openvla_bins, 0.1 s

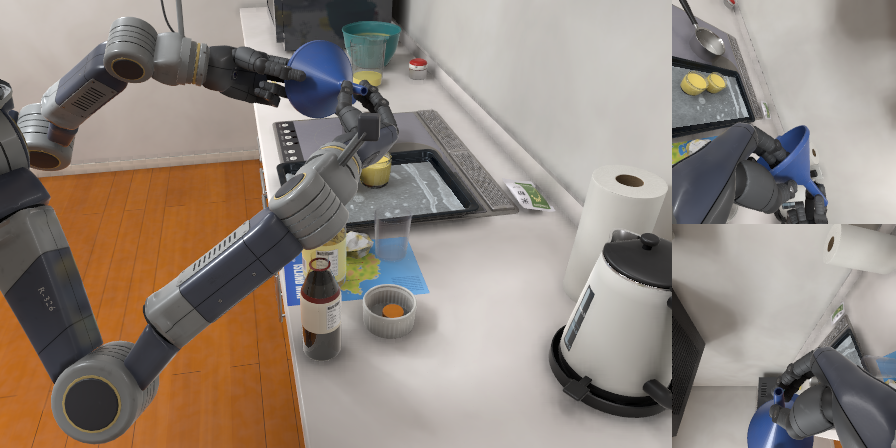R 28 -181 782, -22 -82 53, 84 11 52, 8, tips 16 33 124, 24 56 126, 6 57 125, -10 43 56, -22 42 51. L -50 -214 824, 90 29 -32, -38 16 -91, 6, tips 15 -35 124, 24 -56 126, 6 -56 126, -10 -40 66, -21 -39 60. Camera 678, -1 -83 -55

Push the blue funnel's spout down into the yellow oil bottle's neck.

128 128 128 128 128 128 0 128 128 128 128 128 128 128 128 128 128 128 128 128 128 128 128 128 128 128 128 128 0 128 127 128 128 129 129 128 128 128 128 128 128 128 128 128
